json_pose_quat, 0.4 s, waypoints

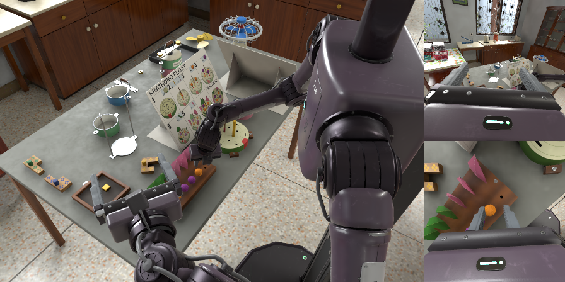R 430 -204 94, 17 -24 -95, -91 -40 -7, 39. L 457 259 590, 57 -82 -7, -82 -58 0, 110. Base. Camera 246 594 1041, 13 -69 -71, -98 -19 0
{"right": {"position": [0.430, -0.204, 0.094], "rotation": [0.054, 0.824, -0.546, 0.142], "gripper": 0.039}, "left": {"position": [0.457, 0.259, 0.590], "rotation": [0.315, 0.650, -0.336, 0.604], "gripper": 0.110}, "base": [0.000, 0.000, 0.000]}

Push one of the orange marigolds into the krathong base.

{"right": {"position": [0.442, -0.191, 0.054], "rotation": [0.043, 0.812, -0.566, 0.135]}, "left": {"rotation": [0.315, 0.650, -0.336, 0.605]}}
